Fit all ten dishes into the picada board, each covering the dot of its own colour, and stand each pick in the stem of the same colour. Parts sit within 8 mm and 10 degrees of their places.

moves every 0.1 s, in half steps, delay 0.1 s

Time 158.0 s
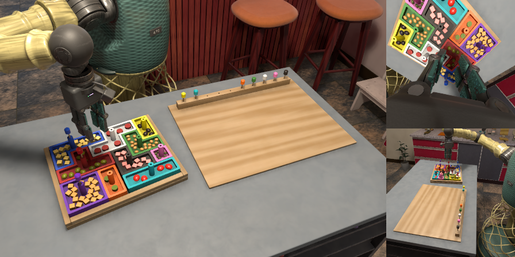C544 R440644402498600500438499422032e326613425

R607498584502508499500
R608502586502508499500
R605500585502510499500
R607500589502510499500e608422474
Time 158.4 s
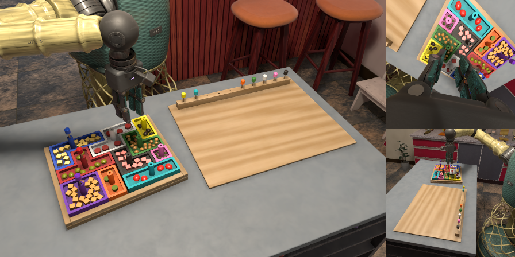C544 R461644419497600500433499426032e343595418

R608498588502508499500e616428477
R607500584501508497500e619430485
R607498584501510497500e624432491
R608498586502510499500e630436497
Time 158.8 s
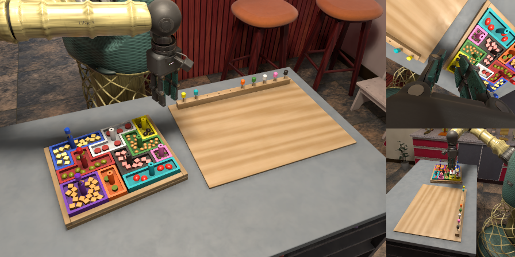C544 R483644438497600501428498430032e368578413

R608500586504510499500e631444504
R608500586503510497500e632450512
R607500584501508497500e634456517
R608498586502508499500e634462524
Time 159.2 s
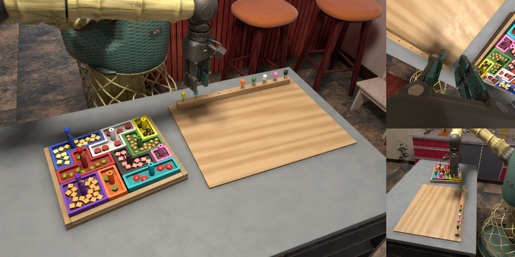C544 R506644456497600502423499436032e397565414

R608498588502510499500e633468531
R608500586501510497500e631472536
R604500583501508497500e624478541
R592500575502506499500e609486540
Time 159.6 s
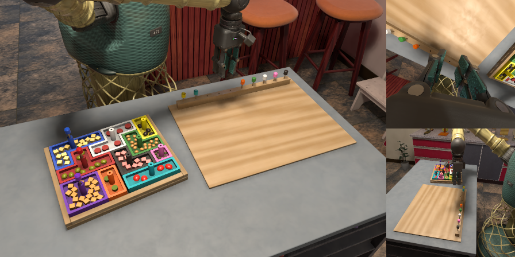C544 R528644474496600502419498441032e426557421

R578504561502506499500e589494535
R559522545501504497500e570504524
R540546531501502497500e555516513
R525568518501502497500e542526503
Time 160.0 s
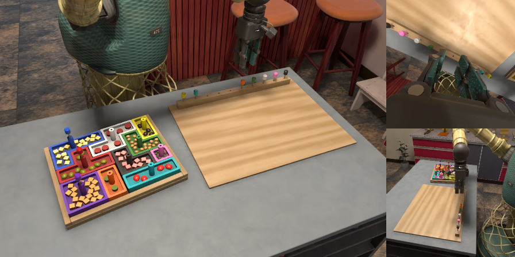C544 R545646488496600503417498445032e447556429

R513576510e533530496
R504562505e521526494
R503540501
R500520500
